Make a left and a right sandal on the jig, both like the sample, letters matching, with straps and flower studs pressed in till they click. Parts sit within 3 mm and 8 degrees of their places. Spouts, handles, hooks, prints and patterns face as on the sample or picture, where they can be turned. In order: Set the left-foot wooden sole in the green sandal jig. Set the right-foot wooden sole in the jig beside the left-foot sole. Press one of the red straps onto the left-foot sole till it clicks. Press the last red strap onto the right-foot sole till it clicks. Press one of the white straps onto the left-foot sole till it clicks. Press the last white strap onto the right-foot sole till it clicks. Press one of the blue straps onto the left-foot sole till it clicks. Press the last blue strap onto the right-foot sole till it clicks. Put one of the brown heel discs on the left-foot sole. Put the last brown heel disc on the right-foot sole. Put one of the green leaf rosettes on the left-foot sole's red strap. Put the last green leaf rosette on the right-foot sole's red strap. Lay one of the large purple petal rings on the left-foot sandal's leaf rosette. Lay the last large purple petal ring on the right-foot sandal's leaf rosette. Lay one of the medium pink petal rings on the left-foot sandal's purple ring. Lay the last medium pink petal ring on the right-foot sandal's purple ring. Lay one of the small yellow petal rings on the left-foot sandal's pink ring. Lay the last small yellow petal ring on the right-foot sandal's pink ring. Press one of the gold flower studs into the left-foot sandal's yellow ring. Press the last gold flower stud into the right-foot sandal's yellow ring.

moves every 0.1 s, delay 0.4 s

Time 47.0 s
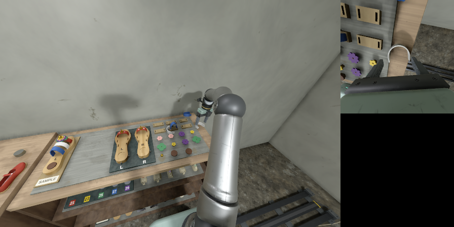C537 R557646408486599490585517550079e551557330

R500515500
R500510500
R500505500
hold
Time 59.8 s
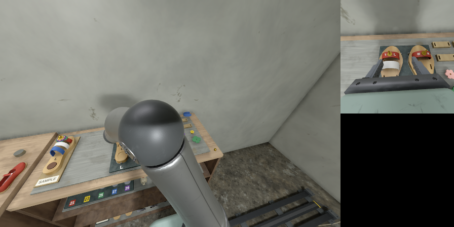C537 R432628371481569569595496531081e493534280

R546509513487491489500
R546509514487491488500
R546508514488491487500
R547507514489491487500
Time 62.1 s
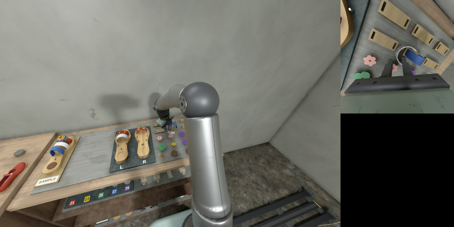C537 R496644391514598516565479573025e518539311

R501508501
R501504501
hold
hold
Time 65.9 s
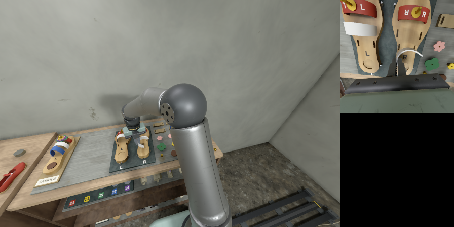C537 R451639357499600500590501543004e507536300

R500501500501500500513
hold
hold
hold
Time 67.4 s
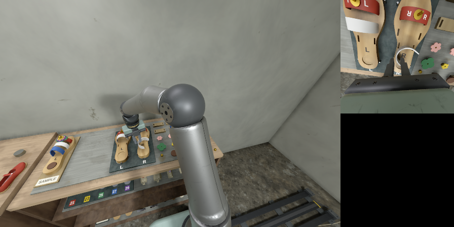C537 R452635357505600494586499552017e506537302

R508498504489476482522
R507501504491478484500
R505505504493482486500
R504509503496488491500
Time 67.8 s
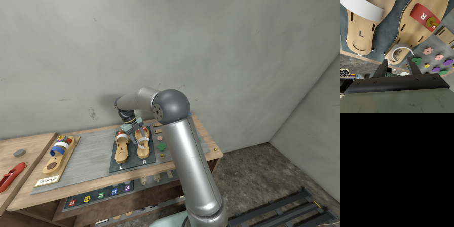C537 R455633358530593479561498579061e499545312

R502512502498494496500
R501515501
R500517500
R500514499
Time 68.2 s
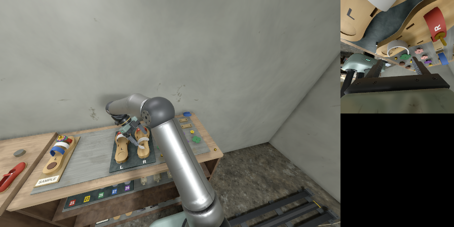C537 R458633359558579481532500595083e490554318

R500511500500500500500
R500507500
R500503500500500500468
hold
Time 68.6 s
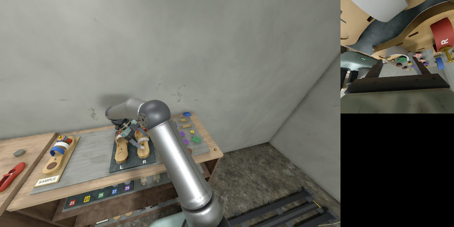C537 R459640360562577483527501596083e488557319

hold
hold
hold
hold
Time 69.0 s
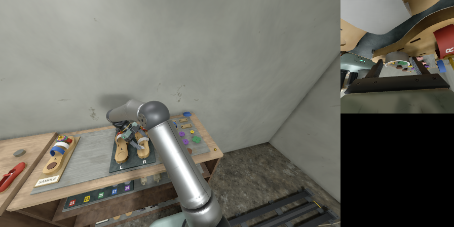C537 R459643360562577483526500596068e487558320

R500493500
R500487500
R500483500501501501500
R499483501502503504500
R497488503505508511500
R496496504509513518500
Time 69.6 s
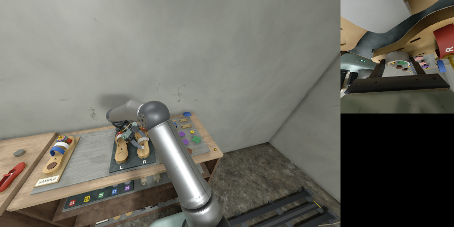C537 R459642360562577483526500596067e487558320

R495500506512517524500
R493501507514519526500
R493501509516519526500
R493501510518519525500
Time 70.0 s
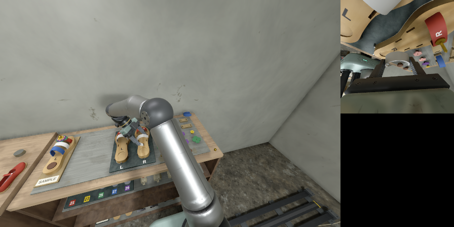C537 R458635361554582482532499595067e491553318

R494500511520519523500
R495499512521519522500
R496498513523519520500
R497498514524518517500
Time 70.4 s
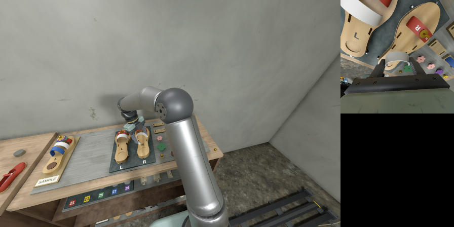C537 R456636364517598492557497582067e504542310

R497498510519514512500
R498498506514509508500
R499498506512507506500
R500498505511507505500e490498488
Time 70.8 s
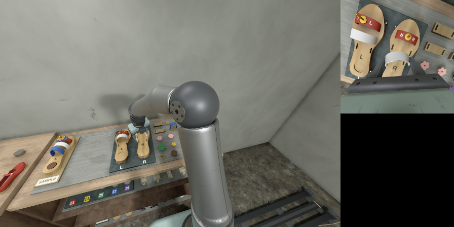C537 R454636369486596523580497560067e512533296

R500498505510508505500e486499486
R500499505508507504500
R499501503506504503500
R500502503505503502500
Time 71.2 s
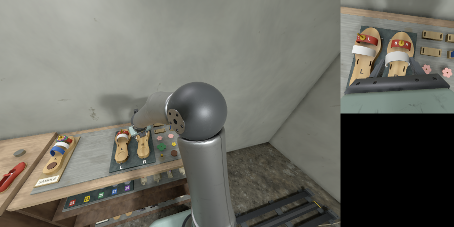C537 R453635372479585549589497545067e510530288

R500503502505504502500
R500504502504504502500
R502509501502504501500
R502502502504504502500
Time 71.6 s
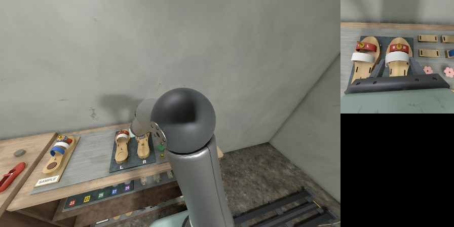C537 R453635374478577560593497537067e504530282

R499494503507503503500
R498492502507503502500
R501500504506504502500
R501509503505503502500e466529484
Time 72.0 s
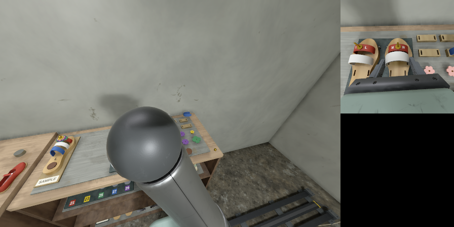C537 R453638375480573565595498532067e489535273

R499510501503502501500e474524491
Re488512496
R500501500e497503499
Re501500501
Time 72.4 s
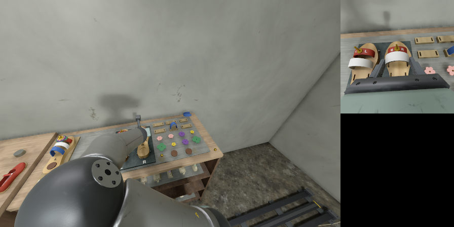C538 R453636375481566572596499527067e469546259

Re501499501
Re500500501
Re500500500
Re500500500
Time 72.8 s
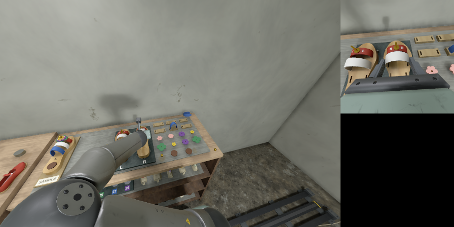C537 R453639376481564574597499525067e463552256

Re500500500
Re500500500
Re500500500
R500502500
R500505501
R499509501501500501500
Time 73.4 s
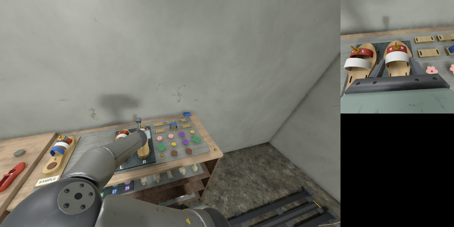C537 R453639376481564574597499525067e463552256

R499512500
R500513499500500500500
R501513500
R501515500
R501515500
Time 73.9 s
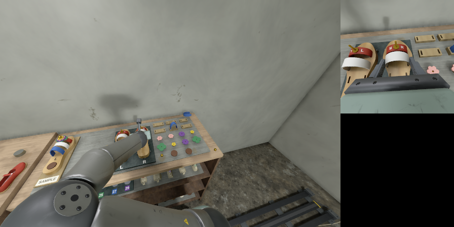C537 R453641376481564574597500525067e460555256

hold
hold
R501511500
R500508500
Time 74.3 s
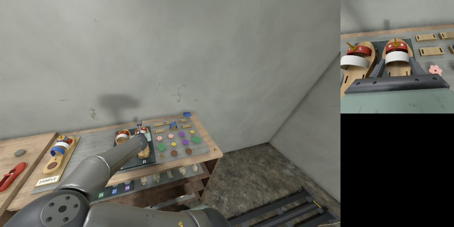C537 R453643377480562576597500525067e455560256

R500504500e503495504
R501501500
hold
R501500500499500500514
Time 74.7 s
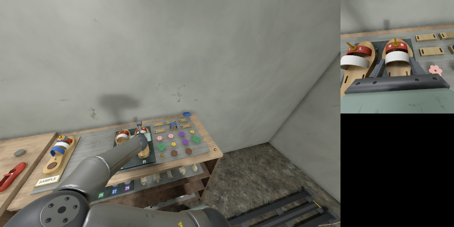C537 R453643377480562576597500525067e456560255

hold
hold
hold
hold
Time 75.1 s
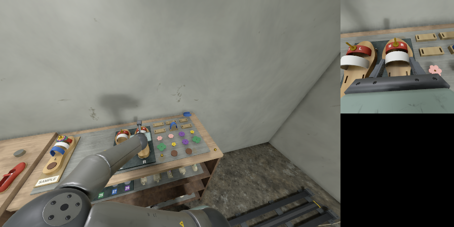C537 R453643376481563575597500525067e457559255

hold
R500493500
R501485500499500499500
R505478502497500499500
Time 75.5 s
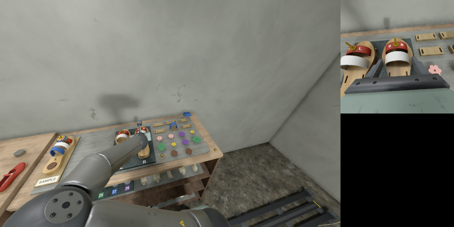C537 R453643376481564575597500525081e457558256

R508474504495500499500e554454520
R511482506494500499500e564455532
R510494505495500499500e567462543
R507491505e564472538
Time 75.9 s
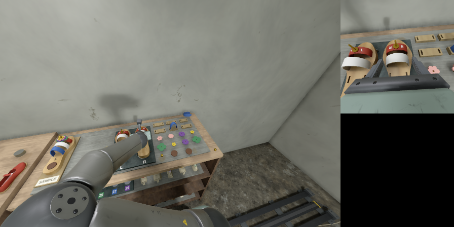C537 R453640376481564574597499525081e461554256

R506489504499500499500
R507493502497499499500
R506497503496499499500
R507496503496500499500
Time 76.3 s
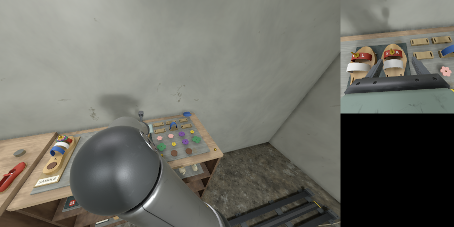C537 R457633378482570569597500525081e487535270

R506498503496500499500
R508498504496500499500
R510498505496500499494
R518500508492500498500e511500510
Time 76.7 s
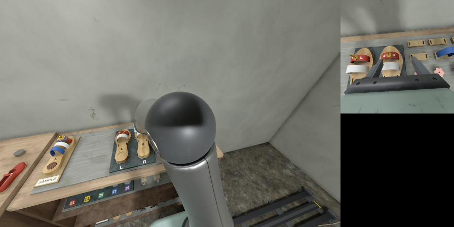C537 R460629380483573567597500525081e504530279

R524502512489500497500e512501515
R528503514487500497495e513503519
R533503516484500496500e512505523
R537503517482499496495
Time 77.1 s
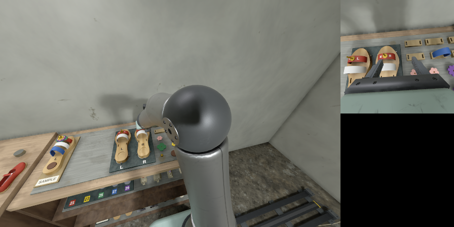C537 R464627382484577562597499525079e510529282

R538503518482499496500
R538503518483500496500
R538503518483500495500
R538505517483500495500
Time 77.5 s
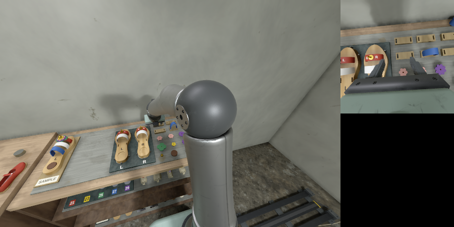C537 R476628388489588546597499525070e515530290

R536509516483500496500
R529512513486501496500
R518514508492500497500
R508512503497500499500
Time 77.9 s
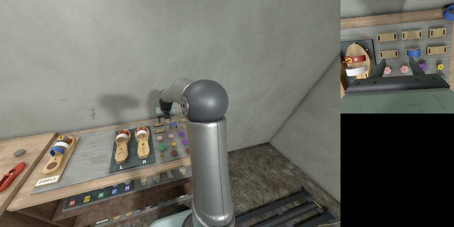C537 R493629396495598521597500525065e519535304

hold
hold
R500500500
hold
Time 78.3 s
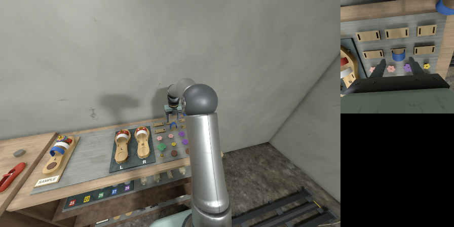C537 R505634401500600501597500525065e520543317

hold
hold
R500505500
R500512500
R500519500
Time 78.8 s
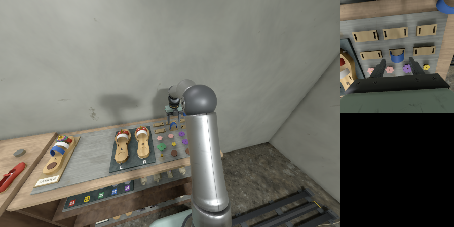C537 R506636401500600500597500525065e520544318

R500523500
R500523500
R500520500
R500515500
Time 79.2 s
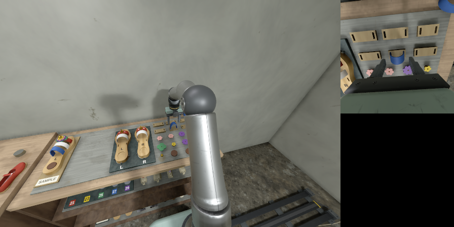C537 R506639402500600500597500525065e520544319

R500510500
R500505500
hold
hold
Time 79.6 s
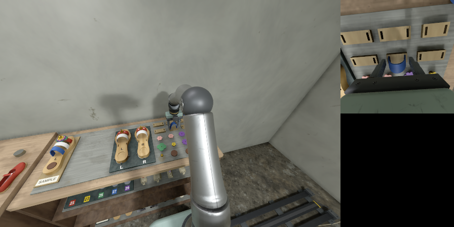C537 R506649401500600500597500525065e520547322

R500500500500500500468
hold
hold
hold
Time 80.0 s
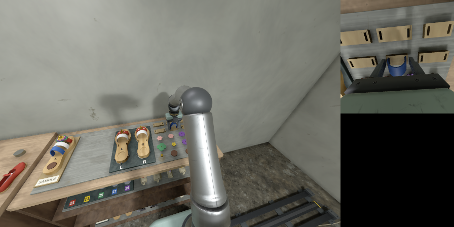C537 R506651401500600500597500525065e519548323

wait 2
R500493500
R500486500
R500476500
R499470500
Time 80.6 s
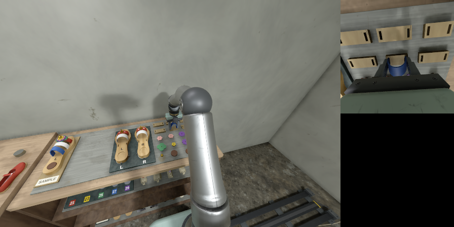C537 R506651401500600500597500525049e519548323

R495466498
R489467494
R476473487
R464481481
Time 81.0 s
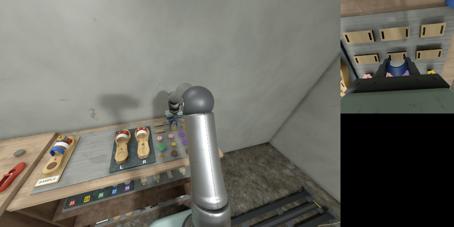C537 R506643401500600500597500525049e520546321

R457489478
R454494476
R453497475
R453498475
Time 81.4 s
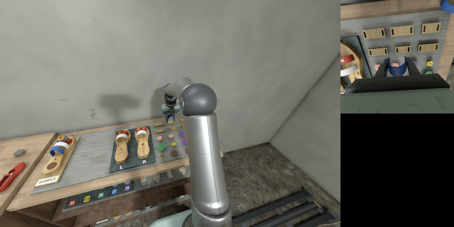C537 R498630398500600500597500525049e518542315

R454498475
R453498475
R453497475
R453497476500499500500
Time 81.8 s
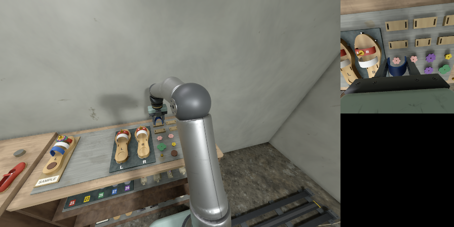C537 R478627387500600500597500525049e512539309

R453498476
R453499475
R453501475500500501500
R456505477
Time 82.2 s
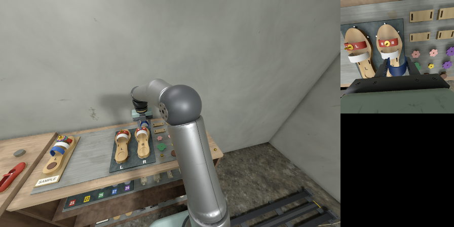C537 R458626376500600500597500525049e506538305

R464512481
R474518486
R483523491
R490525495
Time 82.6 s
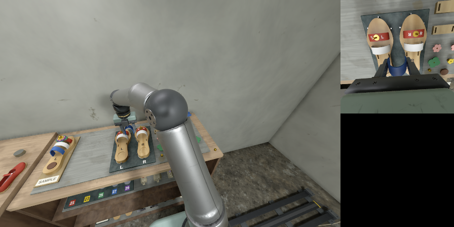C537 R437626365500600500597500526049e498540303

R495522498
R498518499
R499510500
R500503500
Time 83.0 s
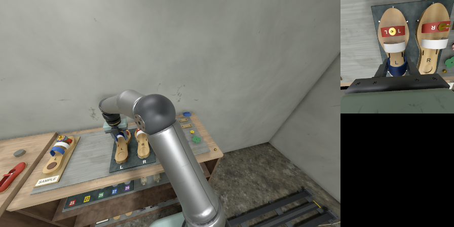C537 R427635359500600500597500526049e491543303

hold
hold
hold
R501503500
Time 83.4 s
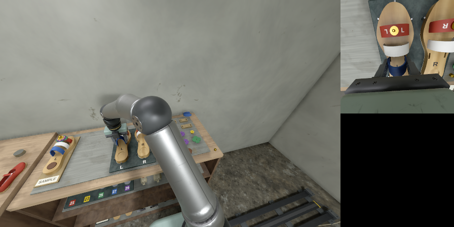C537 R426641359499600500597500526049e488546305

R501506499
R501509499
R500510500
R500511501
R500511500
R500516500500500499500
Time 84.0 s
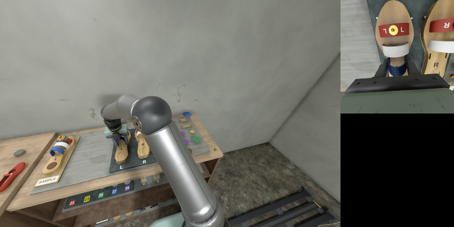C537 R426643359499600500597501526049e488546305

R500519500
R500520500
hold
hold
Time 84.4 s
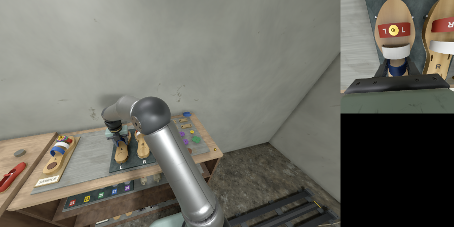C537 R425645359499600501597501526049e487547306

R500515500
R500510500
R500505500
R500501500
R500500500
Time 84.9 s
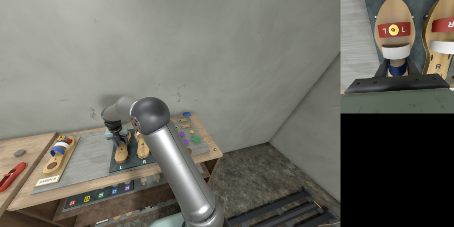C537 R425645359499600501597500526049e487547306

R500500500500500500514
hold
hold
hold
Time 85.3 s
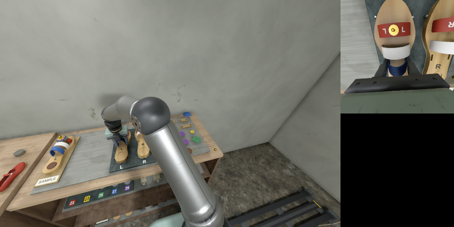C537 R426645359500600500597500526049e488547306

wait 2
R500492500
R501483501
R504470503500502500500
R508462506499505500500
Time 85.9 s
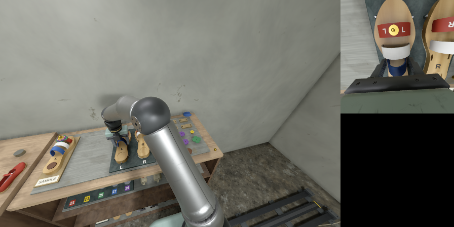C537 R426645359500600500597500526063e488547306

R517464511498511501500
R527473518497516502500
R536484525496521503500
R541495528495524503488
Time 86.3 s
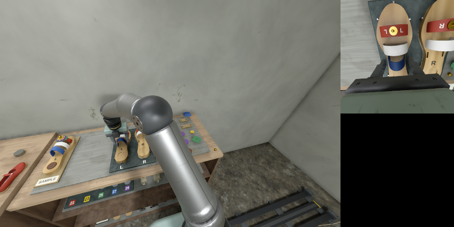C537 R427637359500600500597500525063e490545304

R542502530494525502500
R542505530495525503482
R543505530496526503500
R543505530496526504488
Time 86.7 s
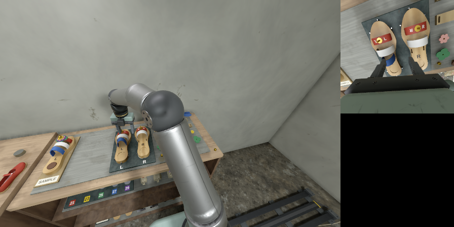C537 R438625367496600497600504502063e497541304

R542505531496525504500
R542505531497525505500
R542505531498525505500
R543505531498525505500
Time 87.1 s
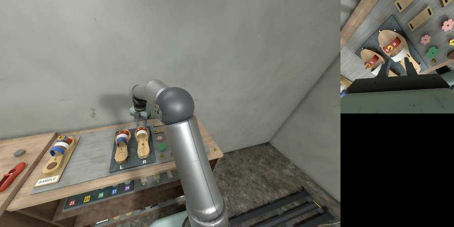C537 R456626380489599492593507463040e503541309

R542505532498525505500
R542505532499526506500
R542505532500525506500
R543505532500525505500
